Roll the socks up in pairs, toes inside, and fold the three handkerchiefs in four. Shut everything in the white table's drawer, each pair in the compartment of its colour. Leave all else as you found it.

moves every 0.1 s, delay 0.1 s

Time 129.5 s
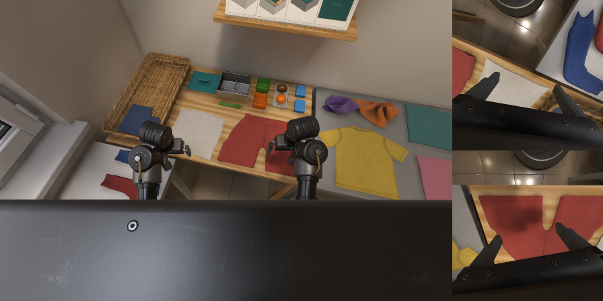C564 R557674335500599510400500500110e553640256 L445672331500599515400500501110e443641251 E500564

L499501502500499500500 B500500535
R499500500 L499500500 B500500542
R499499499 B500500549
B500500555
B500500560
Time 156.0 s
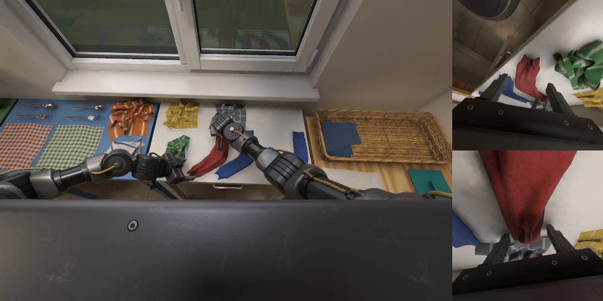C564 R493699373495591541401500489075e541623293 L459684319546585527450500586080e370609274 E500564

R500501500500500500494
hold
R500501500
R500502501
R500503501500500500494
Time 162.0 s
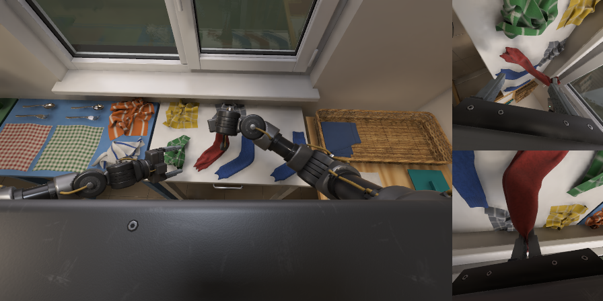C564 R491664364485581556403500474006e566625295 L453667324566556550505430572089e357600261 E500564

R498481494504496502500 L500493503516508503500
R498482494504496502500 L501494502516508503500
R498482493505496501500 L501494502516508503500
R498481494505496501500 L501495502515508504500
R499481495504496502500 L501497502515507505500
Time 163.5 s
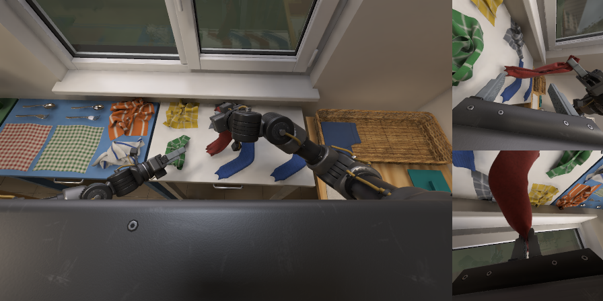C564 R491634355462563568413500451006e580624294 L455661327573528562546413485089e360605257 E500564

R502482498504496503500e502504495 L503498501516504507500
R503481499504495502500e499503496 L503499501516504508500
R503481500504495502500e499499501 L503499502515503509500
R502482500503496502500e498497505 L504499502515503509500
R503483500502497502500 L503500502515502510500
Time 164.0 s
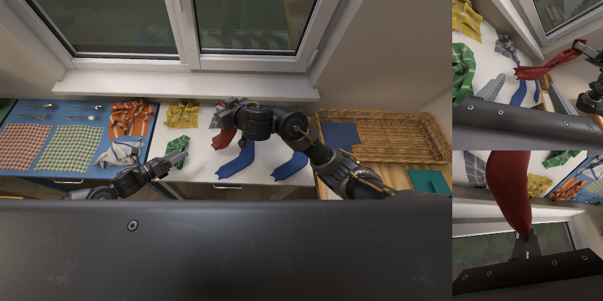C564 R492624354454556569417500444006e581625292 L456660328574521564556429458089e362607258 E500564

R503483500502497502500 L503500502515501510500
R503483500502497502500 L504500501514502510500
R502482500503496502500 L505499501515502510500
R503482500503496502500 L505499501515502510500
R504482500502496502500 L506500501515501511500
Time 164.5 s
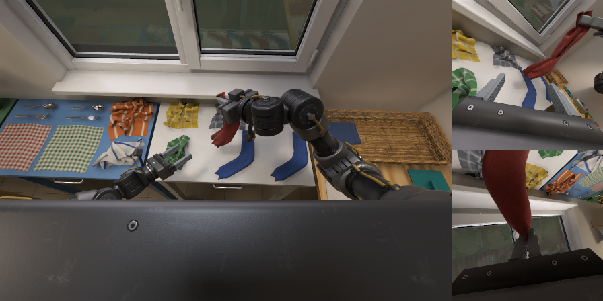C564 R494615354448551568420500440006e580622297 L458660329573516566565455439089e364610258 E500564

R504482500502497502500 L506500502514501511500
R503482500502497502500 L506500501514502510500
R503482500503496502500e513482513 L505500501515502510500
R504481500503496501500e519480515 L506501501515502510500
R504482500503496502500e516482511 L507500501514501510500
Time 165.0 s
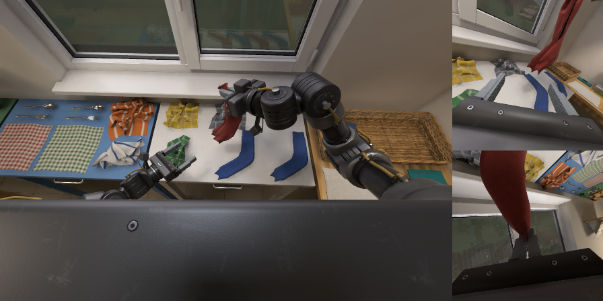C564 R495606354442546567424499435006e585614304 L461660330572512568569483429089e367613259 E500564

R503486500502497502500e510489507 L506500501511501508500
R502490500e505495505 L504500501508501506500
R501494500501499501500e502496501
Re502499499
hold
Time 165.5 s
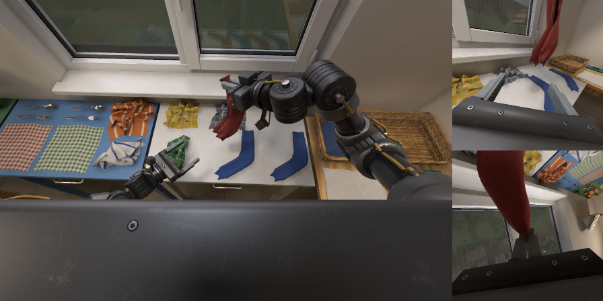C564 R497599354438542566427500432006e590609308 L463660330572509568568508427089e369615260 E500564

R500500499
hold
hold
hold
hold
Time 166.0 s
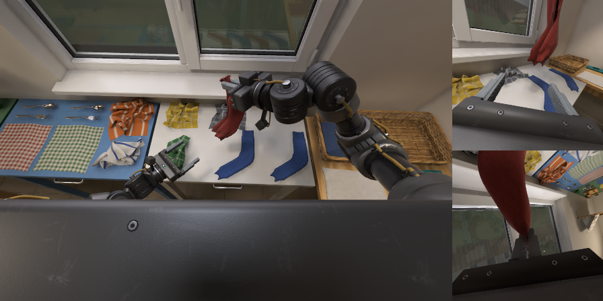C564 R497598354438542566427500432006e590609308 L463660330572509568568508427089e369615260 E500564

hold
hold
hold
hold
hold
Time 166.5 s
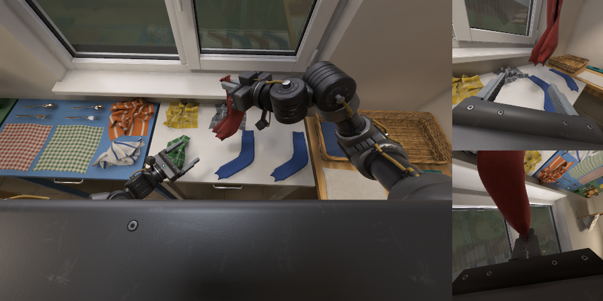C564 R497599354438542566427500432006e590609308 L463660330572509568568508427089e369615260 E500564

hold
L501495503501503502500
L502490507501507504500
L504486510501511505500
L504485511501513507500e489477527
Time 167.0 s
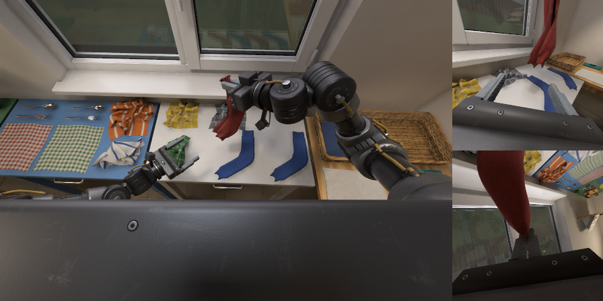C564 R497598354438542566427500432006e590609308 L464658332575510565564511424089e368612263 E500564

L506485512502513507500
L506487511502513507497
L507488510501514507500
L507490510501514508500
L508493509502513508500
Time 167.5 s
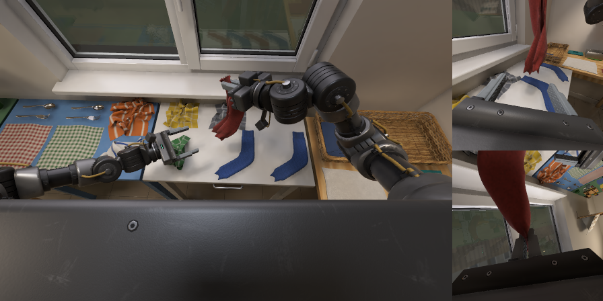C564 R497599354438542566427500432006e590609307 L467651338588520544540520411086e363601276 E500564

L509496509502513508500
L511498508502514507500
L514499508503514506496
L518500508504513506500
L522501507505513506500
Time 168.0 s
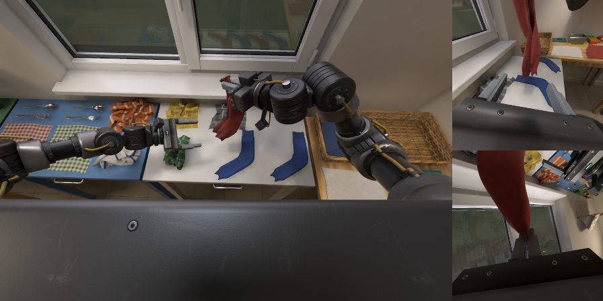C564 R497599354438542566427500432006e590609307 L473649342593529524516528405082e367595289 E500564

L525500506505513506500
L526500504505513506497
L526502503503509504500
L526504503501505502500
L525506502
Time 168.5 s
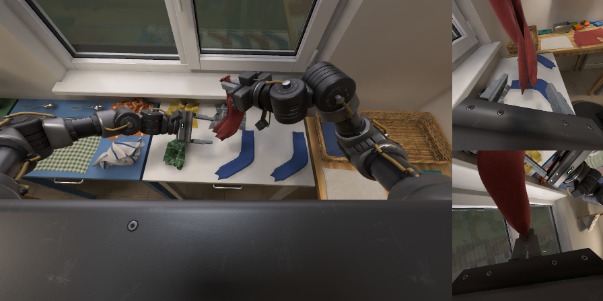C564 R497599354438542566427500432006e590609307 L485650345593536507493536407079e378593303 E500564

L525508501501500500497
L524511500
L523512501500500500500
L519510501
L513507500
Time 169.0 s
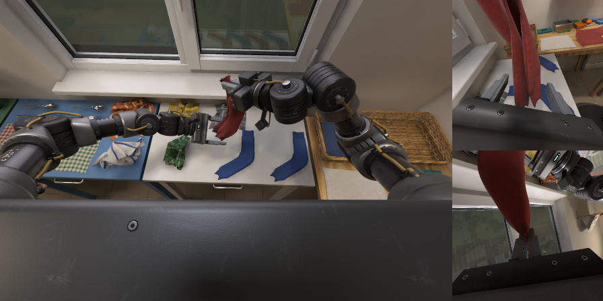C564 R497599354438542566427500432006e590609307 L500655346593537505490537407076e389598308 E500564

L506504499
hold
hold
hold
L500499500500500500497
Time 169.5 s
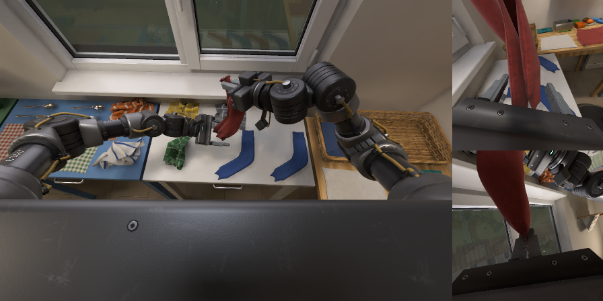C564 R497599354438542566427500432006e590609307 L502657346593537505491537407076e392600309 E500564

hold
L500500500500500501497
L500500500
L500500500500500500497
hold
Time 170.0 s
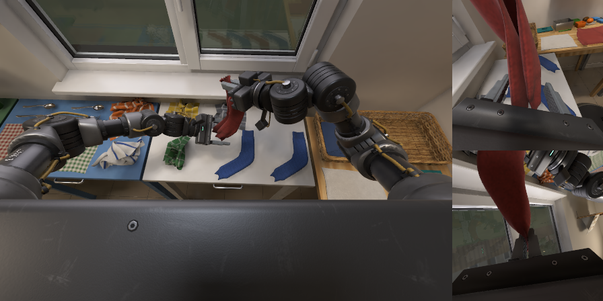C564 R497599354438542566427500432006e590609307 L502657346592538505490536407067e392599309 E500564

L500500500500500500497
hold
L500500500500500500497
hold
L500500500500500500497
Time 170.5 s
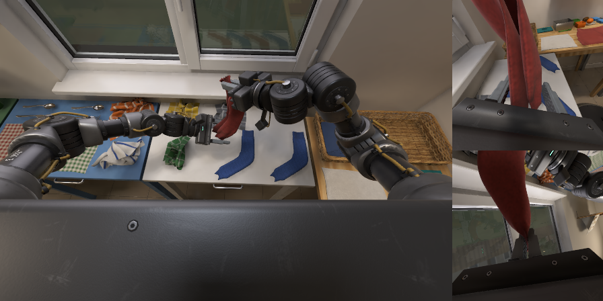C564 R497599354438542566427500432006e590609307 L502657346593538505490536407061e392599309 E500564

hold
L500500500500500500497
hold
L500499499500500500497
hold
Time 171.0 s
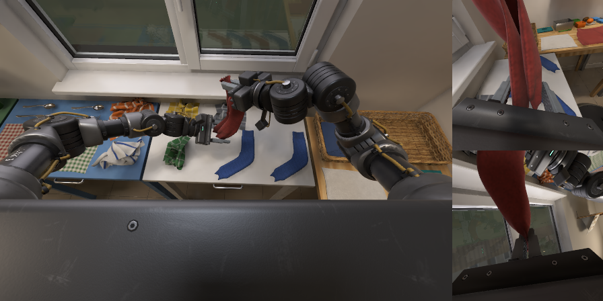C564 R497599354438542566427500432006e590609307 L502657346593538505490536407055e392599309 E500564

L500500500500500500497
hold
L500500500500500500496
hold
L500500500500500500497
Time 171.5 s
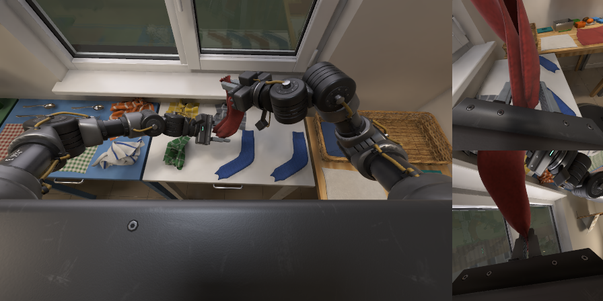C564 R497599354438542566427500432006e590609307 L502657346593537505490536407045e392599309 E500564

hold
L500500500500500500497
hold
L500500500500500500497
hold
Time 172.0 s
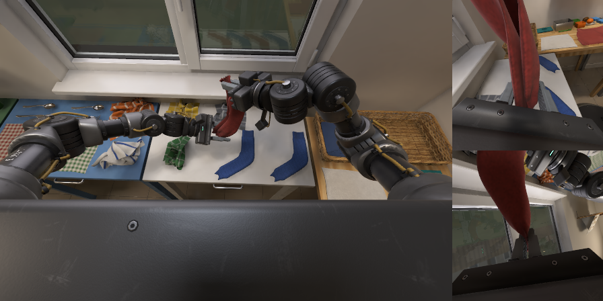C564 R497599354438542566427500432006e590609307 L502657346593537505490536407039e392599309 E500564

L500500499500500500497
hold
hold
L500499500500500500497
hold
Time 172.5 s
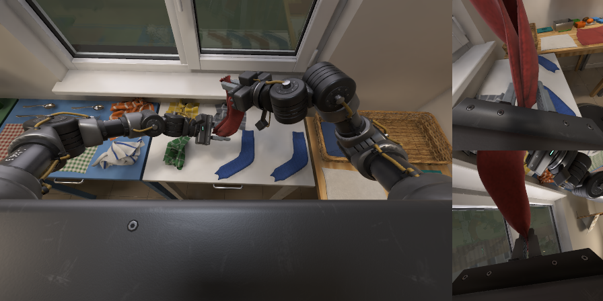C564 R497599354438542566427500432006e590609307 L502657346593537505490536407030e392599309 E500564

L500500500500500500497
hold
L500500500500500500497
hold
L500500500500500500497
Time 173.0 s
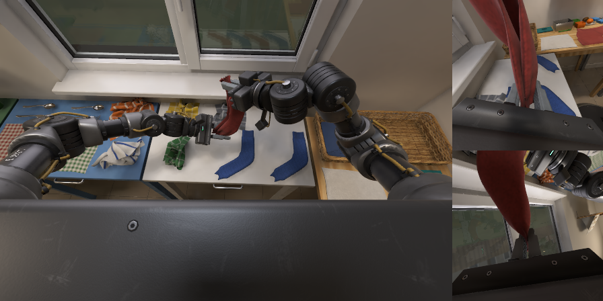C564 R497599354438542566427500432006e590609307 L502657346593537505490536407024e392599309 E500564

hold
L500500500500500500497
hold
L500499500500500500497
hold
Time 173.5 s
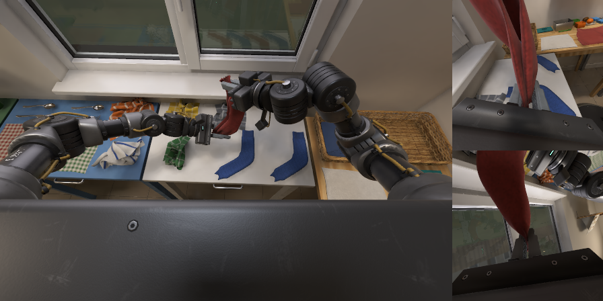C564 R497599354438542566427500432006e590609307 L502657346593537505490536407015e392599309 E500564

L500500500500500500497
hold
L501500499500500500497
hold
L500500500500500500497
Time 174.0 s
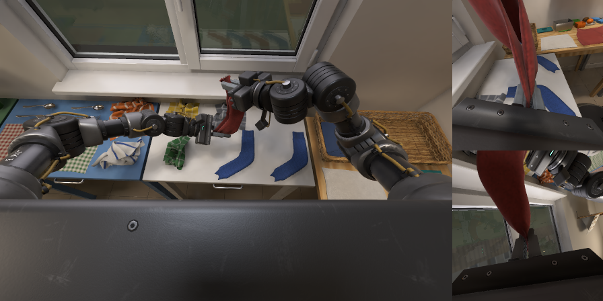C564 R497599354438542566427500432006e590609307 L502657346593537505490536407007e392599309 E500564

hold
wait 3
L500500500500500500506
R499501499 L500499501498499499500
R498502496500500499500 L500499503494498498500
R497504494499500499500 L500498505490497497500
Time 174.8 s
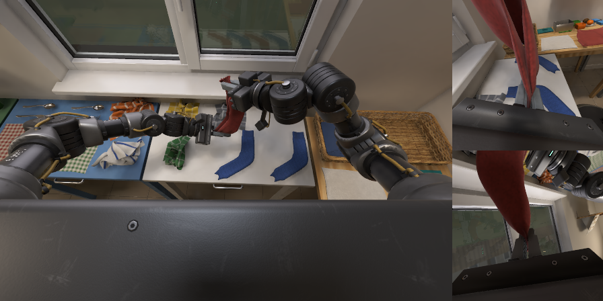C564 R497599354438542566427500432006e590609307 L502657346593537505492534406004e392599309 E500564

R496506492 L499497506487496496500
R496508491499499499500 L499498507485495495500
R496508490 L500497508484494495500
R496508491499500499500 L500497508484494495500
R496508491499500499500e498500501 L500497508484494495500
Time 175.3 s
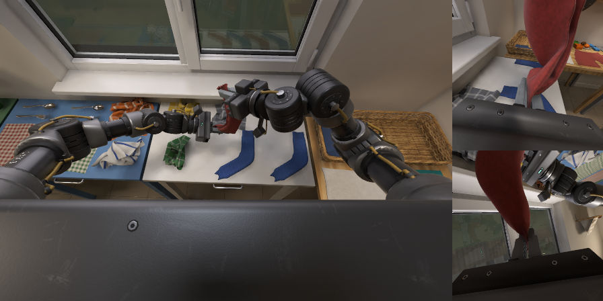C564 R495603349438544565427500431006e588610307 L502655350595530504502509400004e394602308 E500564

R496509491499500499500e501499501 L500498508484495495500
R496509491499500499500e502500499 L500498508484495495500
R496509491499499499500e500503497 L500497508484495495500
R496510491499499499500e498506495 L500497508484496495500
R496511491499500499500e496510492 L501497507483497495500
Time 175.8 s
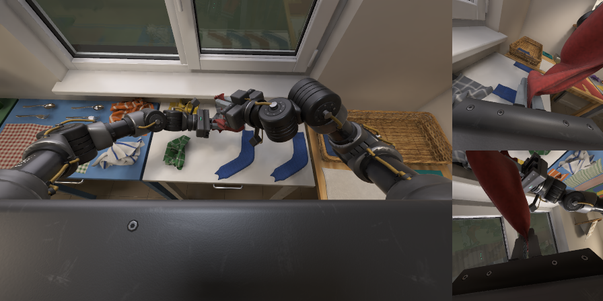C564 R493607345439546564427500431006e588611306 L502654354597523505510479403004e396605307 E500564

R496512491499500499500 L501497508483497495500
R496512491499500499500 L500498508484497496500
R496512491499500499500 L500497508484497496500
R496512491499500499500 L500497507484497495500
R496512491499500499500 L500497506483497495500
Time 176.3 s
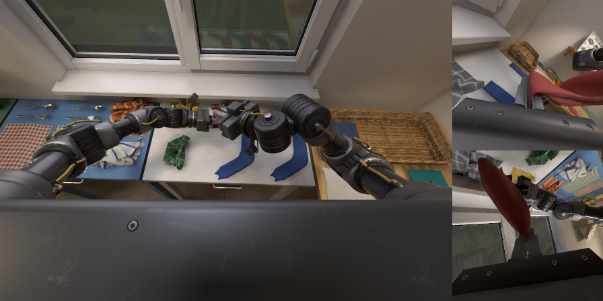C564 R490614340440549564427500431006e585618300 L502652359599516505512449415004e401607307 E500564

R496513492499500499500 L500498506483497495500
R497512492499500499500 L501498506483497496500
R497512492499500499500 L501498505484498496500
R497512493499500499500 L500498505484499496500
R498513493499500499500 L500499505483499496500
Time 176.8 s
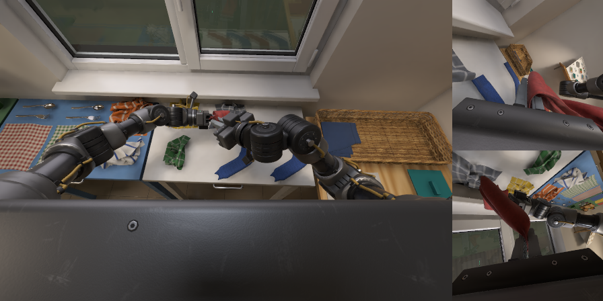C564 R489620336441551563427500431006e582628287 L502651361599510505511427433004e405609307 E500564

R498512493499500499500 L500499504483499496500
R498512494499500499500 L500498504483499496500
R497513494499500499500 L501498503483499496500
R498512494499500499500 L500499503483499496500
R499513494499500498500 L500499503483499496500
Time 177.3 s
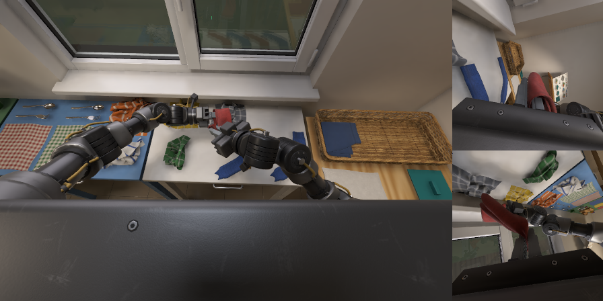C564 R487628332442554561427500431006e577636270 L502651364600503505505408462004e409610308 E500564

R498511495 L500499503485499497500
R499509496499500499500 L500500502489500498500
R500505497 L500500501493500499500
hold
hold
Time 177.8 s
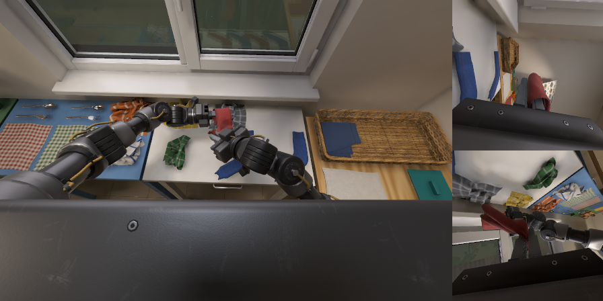C564 R487633330443556560427500431006e574639261 L502650365600500506501402482004e412611308 E500564

hold
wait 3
R499501500 L500499500495500499500
R499502500 L500499500490500498500
R500503500 L501500499486500498500
R501504501 L501500499484499498500
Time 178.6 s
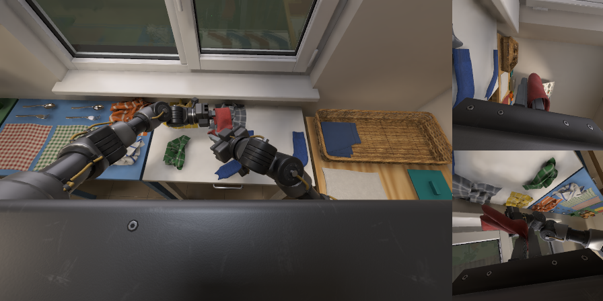C564 R486633331443556560427500431006e574639261 L502650365600499506500401489004e413611308 E500564

R501505501499500499500 L501499500483499498500
R500505501e497501497 L500499500483500498500
R500504501e497501495 L500499500483500497500
R500504500e500501496 L500499500482500497500
R501504500e502500499 L501499500482500498500
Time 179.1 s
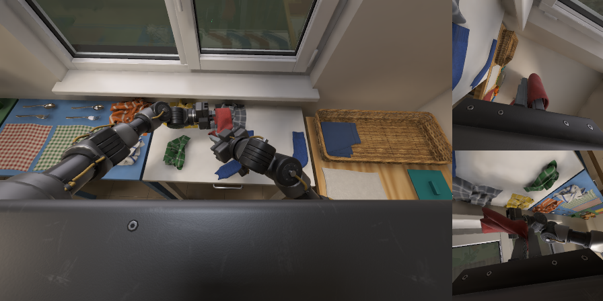C564 R487636331444557560427500431006e574639259 L502650365600497507496402520004e415613307 E500564

R501505500e501500499 L501499500483500498500
R501505500499500500500e501500499 L501500500483500498500
R500505500e501500499 L500500500482500497500
R500504501e501500500 L500499500482500497500
R500504500500500499500e501500500 L500499500483499498500
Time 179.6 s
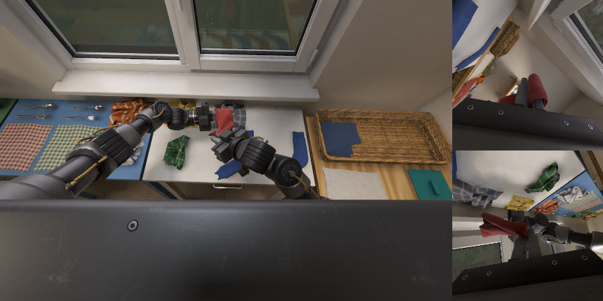C564 R487638332444558559427500431006e574639259 L503650365600495508492414550004e417614307 E500564

R501504500e501500500 L501499500483499498500
R501504500e501500499 L501499500483500498500
R501504501499500500500e501500499 L501500500483500498500
R501504501e500499500 L501500500482501497500
R500505501e501500500 L500500500482501497500
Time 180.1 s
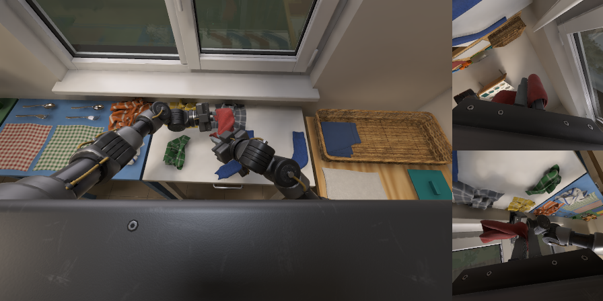C564 R487640332445558559427500432006e575639258 L503649365599495511488434574004e418615305 E500564

R501505500499500499500 L500499500483501497500
R501504500 L500499499483501497500
R501504500 L500499500483501497500
R501504500 L501500500483501497500
R501504500 L501499500483501497500
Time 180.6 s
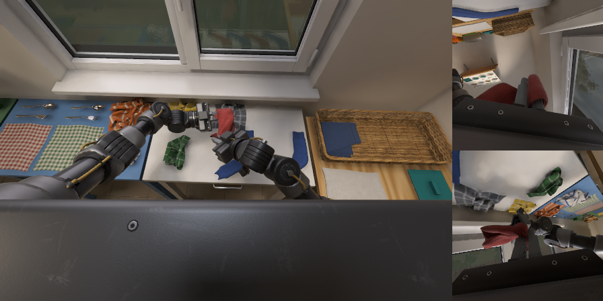C564 R488642333445560559427500432006e575639258 L503649365599493511487462592004e421615306 E500564

R501505501 L500499501483501497500
R501505500499500499500 L500500500483501497500
R502504500 L501499500483501497500
R502504501 L501499500482501497500
R502505500 L500499500482501497500
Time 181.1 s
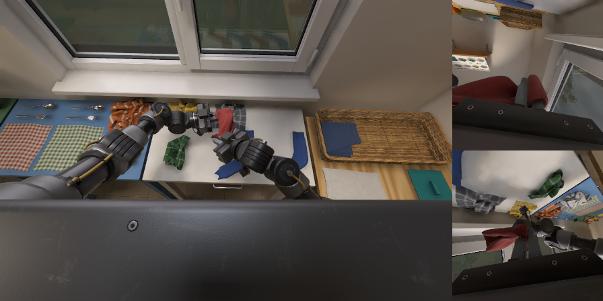C564 R489645333446560558427500432006e576639258 L503649365599491512487493599004e424615307 E500564

R502505500499499499500 L500499500483501497500
R502504500 L500500500483501497500
R501504500 L500500501483501497500
R501504500 L500499501487501497500
R501503499 L500498501491500498500e499501498
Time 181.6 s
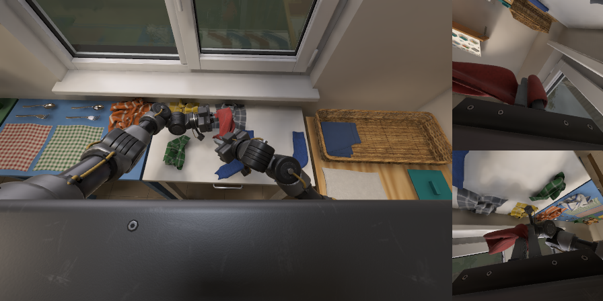C564 R489647334446561558427500431006e577639259 L503649365598490514489526596004e426614307 E500564

R501502499 L500499500495500499500
hold
hold
hold
hold
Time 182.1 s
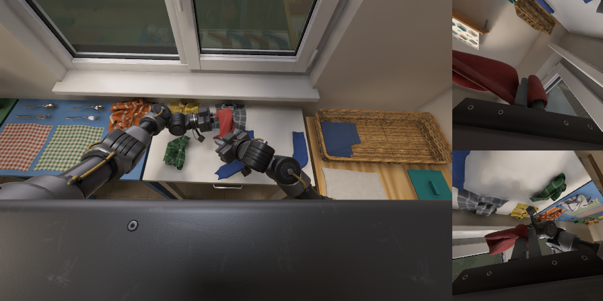C564 R490648334446561558427500431006e578639258 L503649365598489515490534593004e426615307 E500564

hold
R500500500 L500499500496501500500
R500501501499500500500 L500499500491501499500
R500502502 L501499501487501498500e501500501
R500502503 L501500500484502498500e500501500
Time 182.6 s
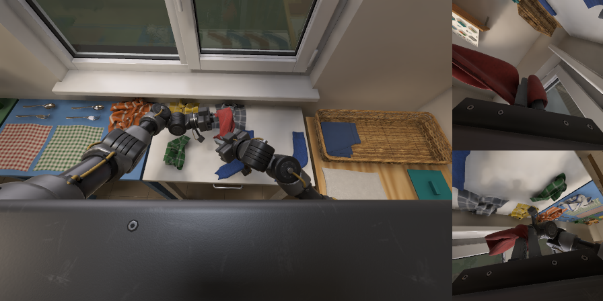C564 R490648335446562557427500431006e578639259 L503649365598489515491542590004e426615307 E500564

R500502504 L500499500483502498500
R500503504 L500499500483502498500e500500501
R500503503 L500499500483502497500e499499500
R501502503 L500500500482502497500e498500500
R501502503 L500500500482502498500
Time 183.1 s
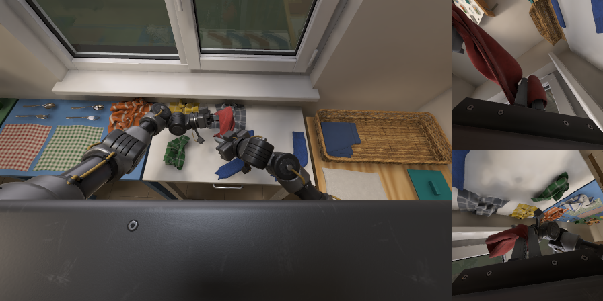C564 R490649337446562557427500431006e577638260 L504649365598490515496566575004e426615307 E500564

R501503504 L500500500483502498500e500500500
R501503504 L500499500483502497500
R501503503 L500499500483502497500e499500500
R501502503 L500499500482502498500
R501502503 L500500499483502498500
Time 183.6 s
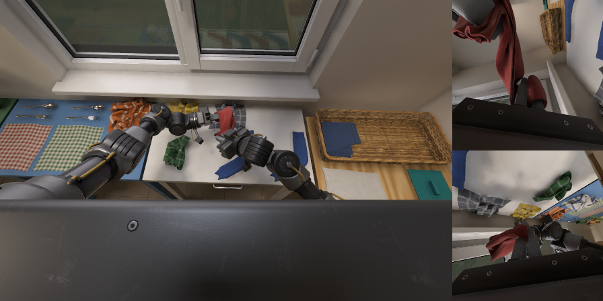C564 R491651340446561557427500431006e577638261 L504649364598490514502588548004e426615307 E500564

R501503503 L500499500483502497500e500500500
R501504503 L500499500482502497500
R501503503 L500499500482502498500e498501498
R501503503 L501499500483502497500
R501503502 L500499500483502497500e500499500
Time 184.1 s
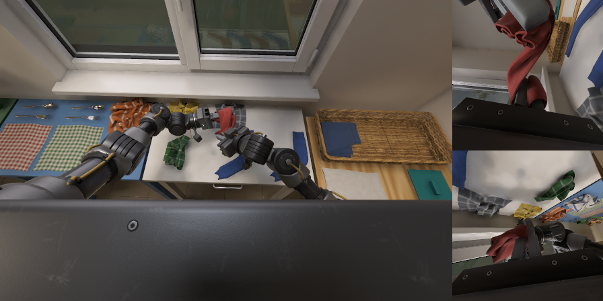C564 R491652341446561557427500431006e578638263 L503649364598490514507598520004e426616306 E500564

R502503503 L500499500483502498500
R502503503 L500500500482502498500
R502503503 L500498500482502497500e500500500
R502503503 L500498500483502497500
R501503502 L500499500484502498500e499501499
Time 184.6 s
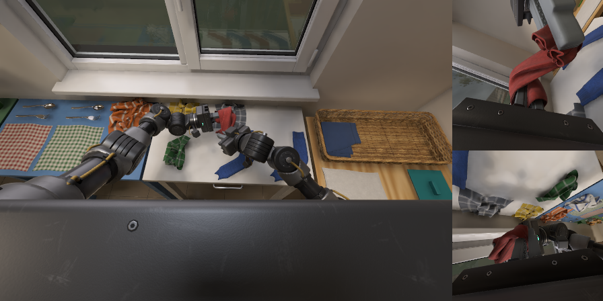C564 R492653343446561557427500431006e578638264 L504649364598490514512599488004e426616306 E500564

R501503501 L501499501487501498500
R501503500 L500499501490501499500
hold
L500498501
hold
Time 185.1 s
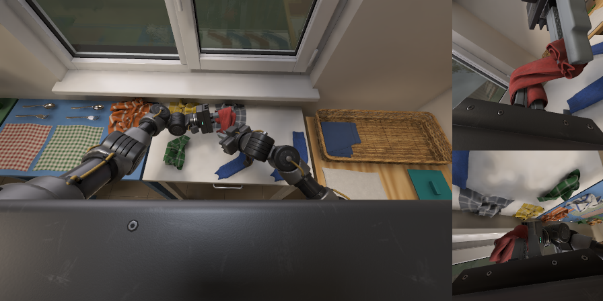C564 R492654345446561557427500431006e578637264 L504649364599490514514594468004e426616306 E500564

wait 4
R500500500500500500500
hold
hold
hold
R500501499499500500512
hold
hold
